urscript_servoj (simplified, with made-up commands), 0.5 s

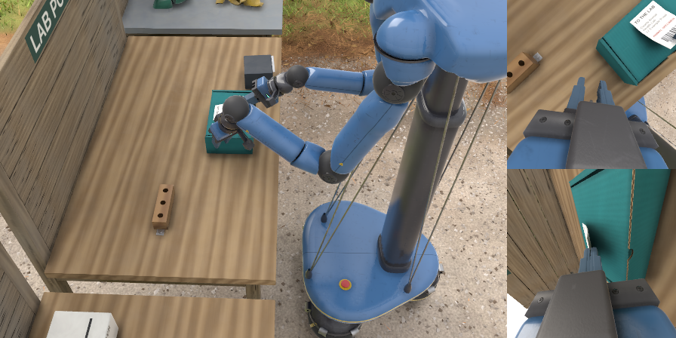R joints -4 -23 124 -5 -43 96, 478 -203 125, 84 0 -54, -54 0 -84, 0. L joints -18 13 108 13 -99 -30, 533 12 159, 28 -33 -90, -79 -61 -2, 26. Torso joints 667. Base. Camera 355 1189 1346, 4 -67 -75, -100 -4 -2
right: servoj([-0.0630, -0.4043, 2.1607, -0.0835, -0.7591, 1.6668])
right: rq_move(254)
left: servoj([-0.3188, 0.2342, 1.8816, 0.2345, -1.7213, -0.5162])
left: rq_move(184)
set_torso([0.667])
set_base([0.000, 0.000, 0.0000])

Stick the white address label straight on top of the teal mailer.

right: servoj([-0.0630, -0.4223, 2.1095, -0.0904, -0.6892, 1.6757])
right: rq_move(219)
set_base([0.000, 0.000, -0.0005])
